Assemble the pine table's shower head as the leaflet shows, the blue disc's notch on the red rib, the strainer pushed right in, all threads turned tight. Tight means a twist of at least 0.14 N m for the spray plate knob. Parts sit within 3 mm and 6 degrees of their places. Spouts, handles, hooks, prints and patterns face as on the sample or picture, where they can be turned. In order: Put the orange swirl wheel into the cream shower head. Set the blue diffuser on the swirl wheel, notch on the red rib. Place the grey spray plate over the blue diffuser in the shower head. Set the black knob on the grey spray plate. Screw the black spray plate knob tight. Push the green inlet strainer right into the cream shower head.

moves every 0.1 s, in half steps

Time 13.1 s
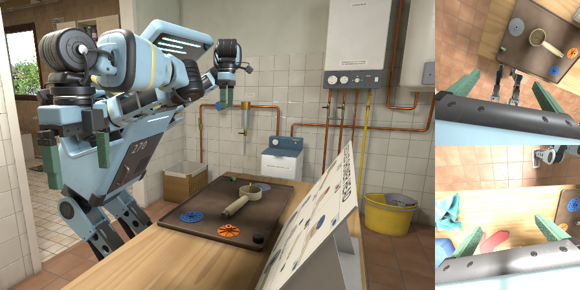C512 R440542368500600501526499597110e480498432 L512522513500600500473500404110e509486587

hold
B503498497
B509492491
B517483482
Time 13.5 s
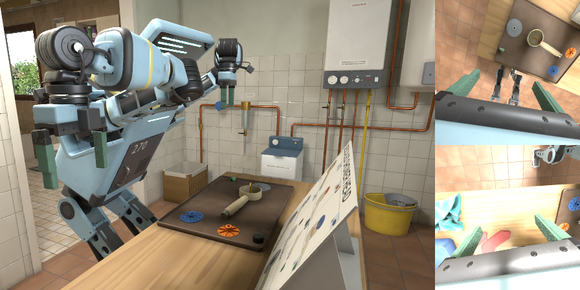C512 R439542365500600500528500596110e480498429 L513522510500600500472500404110e511486585

B525475473
B531470467
B533468465
B532468466
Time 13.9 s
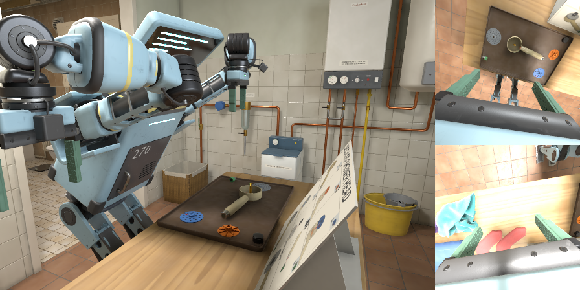C512 R434542348500600501536499593110e480498408 L520522485500600500464500407110e525486560

B529471469
B524477474
B516485482
B507493491
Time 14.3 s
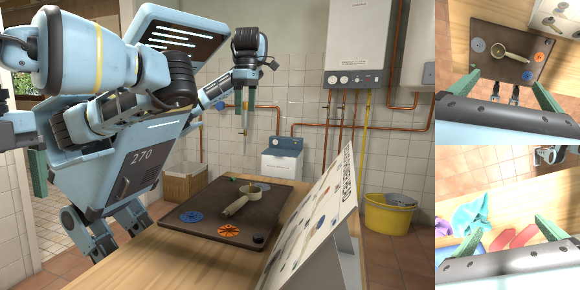C512 R428543333500600501543499590110e479498390 L525522463500600501456501410110e535486537

hold
hold
hold
hold
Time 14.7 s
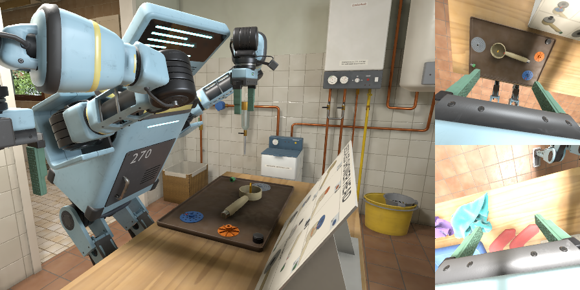C512 R427542334500600501543499590110e478498389 L524522464500600500456500410110e535486537

hold
hold
hold
R494494506504498504460 L504508510500496500460
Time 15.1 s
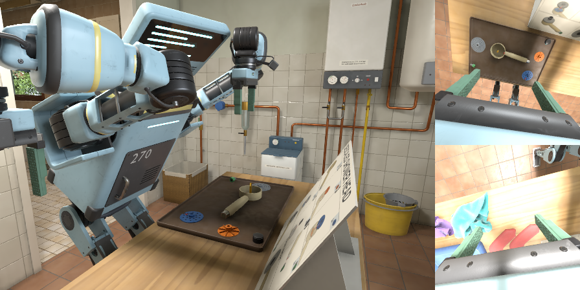C512 R427542333500600501543499590110e478498389 L524522463500600500456500410110e535486537

R486488512508496508460 L512518524500492500460
R474476522512494514460 L523532544500484500460
R464464532518492520460 L529544562500478500460
R458458538522492526467 L535554574500474500472e507534582
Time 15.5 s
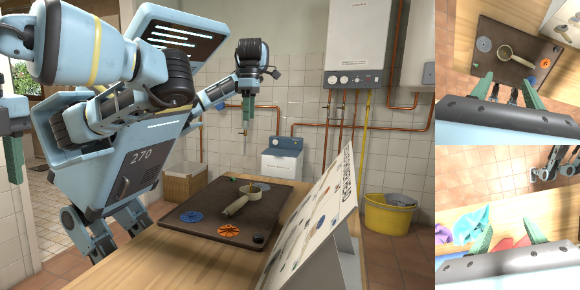C512 R421536339488599512539494592057e478498389 L529530474500600500468500405053e537490546

R456456541524492528500 L537558580500472500500e501536586
R458454542524492528500 L539558580500472500500e497540586
R462452542524494526500 L539558580500472500500e491540584
R469448544524496526500 L539558580500472500500
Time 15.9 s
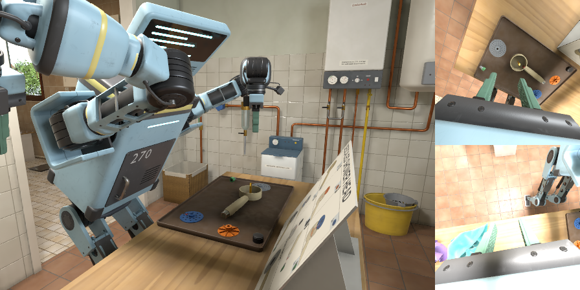C512 R412526348469591528536485592046e478498388 L538542491500600500489500401047e537499564

R475446546526498526500 L537558582500472500500
R481442548526500524500e504498510 L537558580500472500500
R485438546526502524500e502496508 L539560580502470500500
R489436548526504524500e504498510 L539558580502470500500
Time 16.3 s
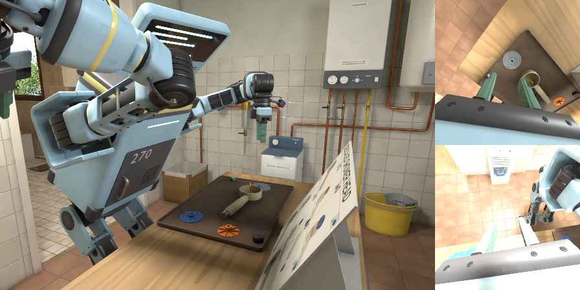C512 R409515357455579542540475588046e479498390 L545554506500600500508500400047e532509581

R489436548526506522500 L537558580500472500500
R489434548524506520500 L535556576500474498500
R489434548524506518500 L531550570500476498500
R493434550524508516500e498488508 L525536552500482500500
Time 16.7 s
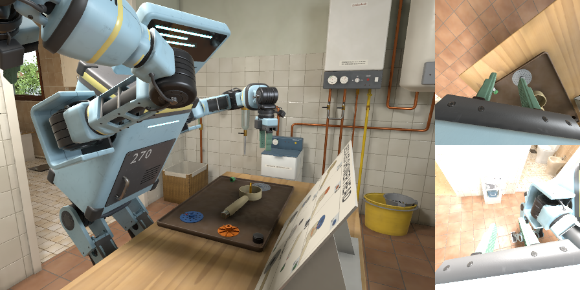C512 R406499368446561559549465580046e479498391 L553567523500600500529500404047e525518593

R499434550524510512500e498484512 L516524532502488500500
R511436550524510510500e500490510 L508510514
R525440550524512510500e504496514 L502502504
R545446551522516510500e510506518
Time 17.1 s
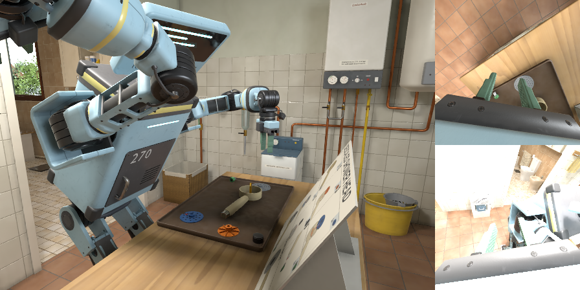C512 R409487378448547571556457570046e479495394 L554569526500600500532500405047e523520596

R557450555520518508500e516536502
R563462553516516504500e516590458
R567476547512516500500e501630416
R572492541508516496500e475638396
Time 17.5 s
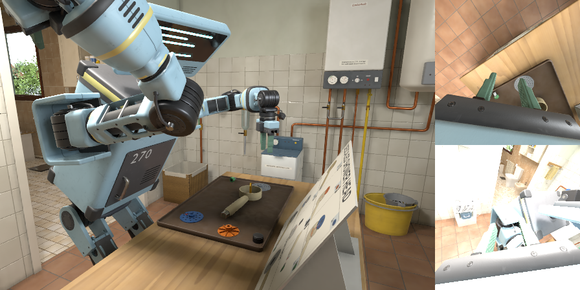C512 R424478390457537582566451557046e482511387 L554569526500600501532500405047e523520596

R580508535506516496500e443640383
R588524529504516496500e415632383
R594544519504514496500e389616387
R590560509502512496500e377592403
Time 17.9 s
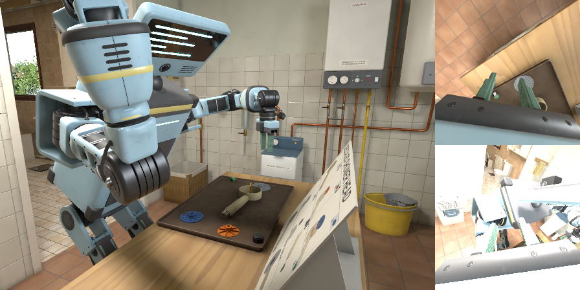C512 R443485396466537587569448550046e465538364 L554569526500600500532500405047e523519596

R584574503500510496500e377570421
R578580501498508496500e387546439
R572586499498506496500e401530455
R566588497496504496500e416518467
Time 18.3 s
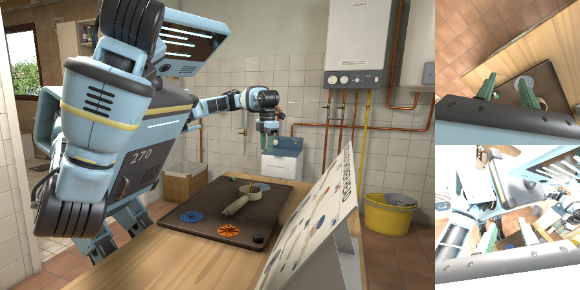C512 R457500396470539587570447547046e442549351 L554568526500600501532500405047e523520596

R556594495494502498500e428512475
R548598493494500498500e438508481
R540600494492500496500e446506485
R536600496490498496500e462504490
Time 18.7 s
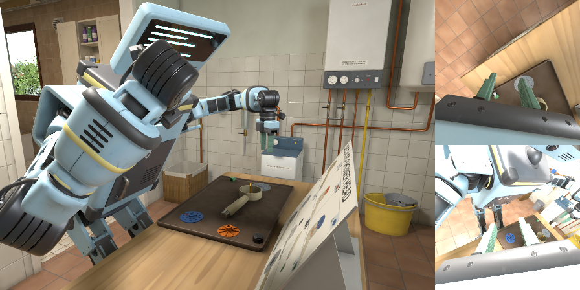C512 R467521394470543585569448550046e429551347 L554569526500600501532500405047e523520596

R536600504486496494500e482504496
R540594512480494490500e500500500
R544586521476492488500e512488500
R544576529474492488500e518474498
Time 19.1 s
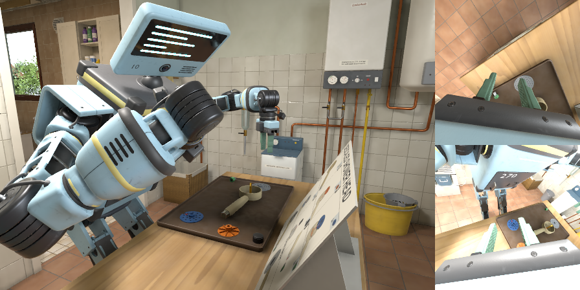C512 R477543398469557576562452562046e428551346 L554568526500600501532500405047e523520596

R542568532472494490500e522470498
R542564532470496490500e526472500
R542562534470496488500e532472504
R542562534470494488500e538474508
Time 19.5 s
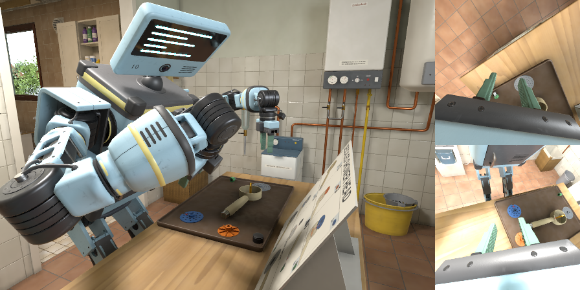C512 R485555404470572562557461572046e434545346 L554568526500600501532500405047e523520596

R542560532468492486500e544488513
R542558530468490484500e550494519
R542554528468488482500e550482519
R542552526470486482500e546482519
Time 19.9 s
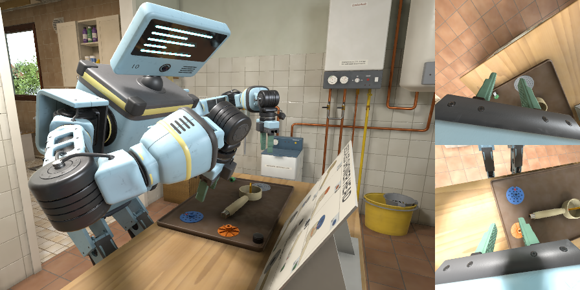C512 R495569411476589538546476585046e444542350 L554569526500600501532501405047e523520596

R540548524470484480500
R538546522472484478500
R536544520472484476500
R536542520474484476500
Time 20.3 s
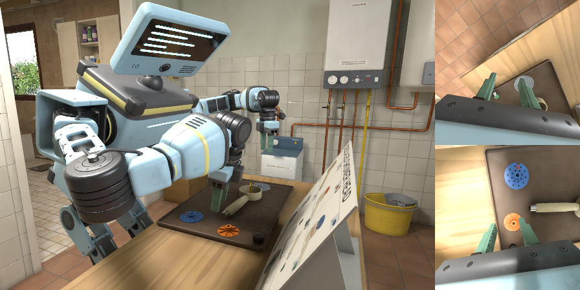C512 R503578415485597519534487593046e454542355 L554569526500600501532500405047e523519596

R536538520476486478500
R532534516478488480500
R522526512484492484500
R512516508490496490500
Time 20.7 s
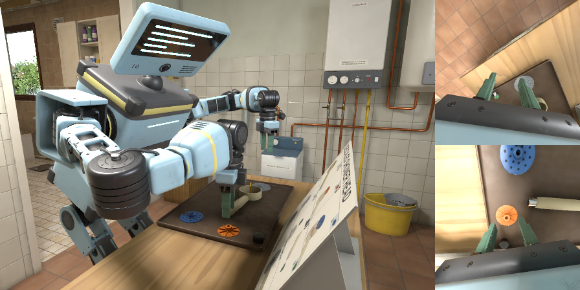C512 R510586418499600501524499597046e460542360 L554569526500600501532500405047e523519596

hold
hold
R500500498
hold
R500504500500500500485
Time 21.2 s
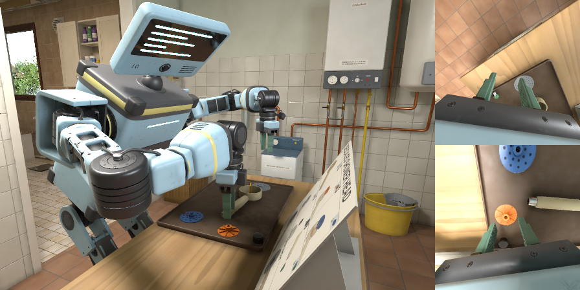C512 R510586418500600500524500597046e460543360 L554569526500600501532500405047e523519596

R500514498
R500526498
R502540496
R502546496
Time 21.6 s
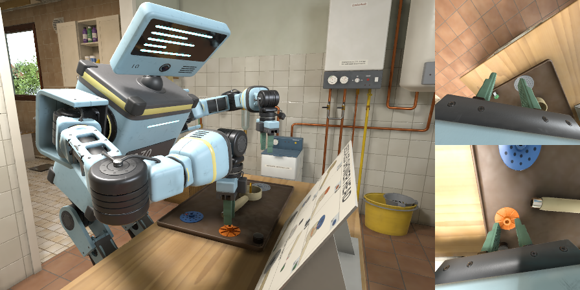C512 R510593418500600500524500597031e459545360 L554569526500600501532500405047e523519596

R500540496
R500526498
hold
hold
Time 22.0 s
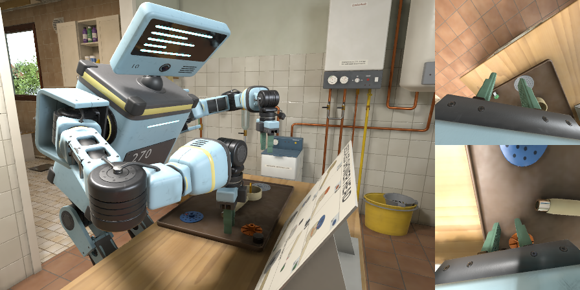C512 R510597417500600500524500597031e458548360 L554569526500600501532500405047e523519596

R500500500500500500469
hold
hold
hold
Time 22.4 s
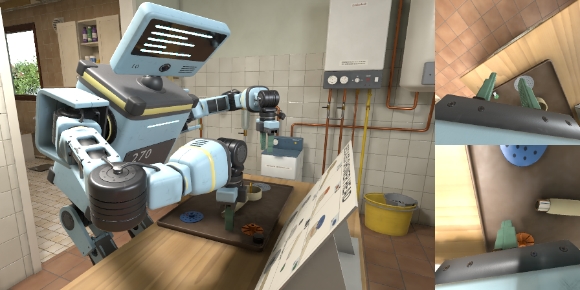C512 R510597417500600500524500597000e458548360 L554569526500600501532500405047e523519596

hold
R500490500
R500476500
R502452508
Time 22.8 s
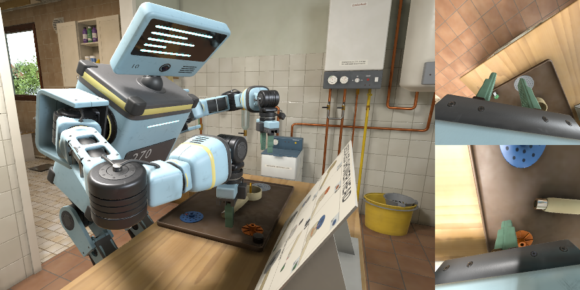C512 R510595417500600500524500597000e459547360 L554569526500600501532500405047e523519596

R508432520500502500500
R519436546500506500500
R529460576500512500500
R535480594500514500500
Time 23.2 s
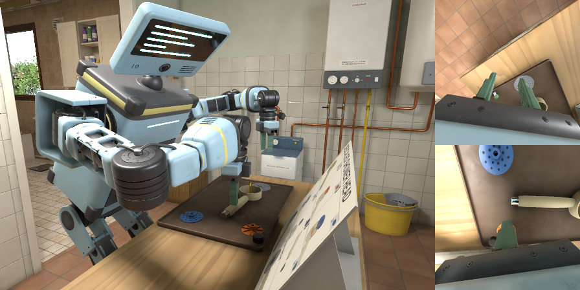C512 R515583429500600500529500596000e467542366 L554568526500600501532500405047e523519596

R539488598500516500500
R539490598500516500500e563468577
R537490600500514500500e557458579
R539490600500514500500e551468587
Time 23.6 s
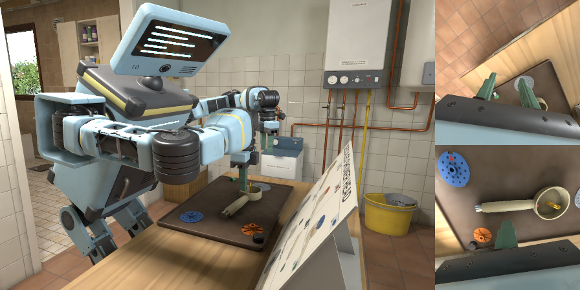C512 R523580450500600500540500592000e481536383 L554568526500600501532501405047e523520596

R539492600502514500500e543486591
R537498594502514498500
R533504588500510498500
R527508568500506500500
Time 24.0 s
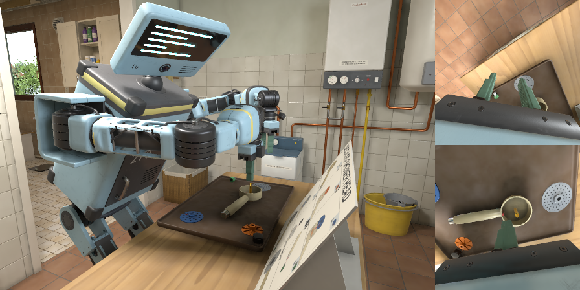C512 R531580470500600500548500588000e489534403 L554569526500600501532500405047e523520596

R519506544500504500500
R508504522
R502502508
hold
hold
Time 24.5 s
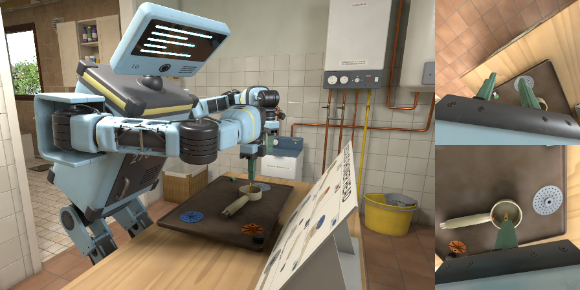C512 R532581474500600500549500587000e491534410 L554569526500600501532500405047e523520596

R500500488502500500540
R498502472500500500540
R495504448500500500540
R491506428500500500528
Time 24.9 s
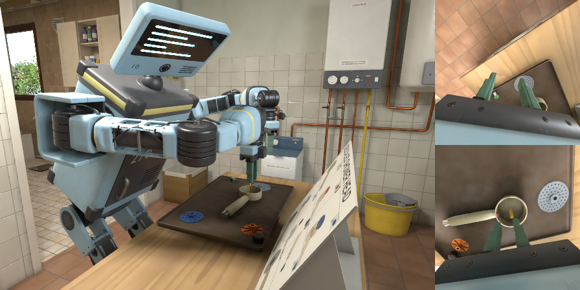C512 R532582469500600500549500587032e490534404 L554569526500600500532500405047e523520596

R491508410
R491508404
R491508402500500500500
R491508402
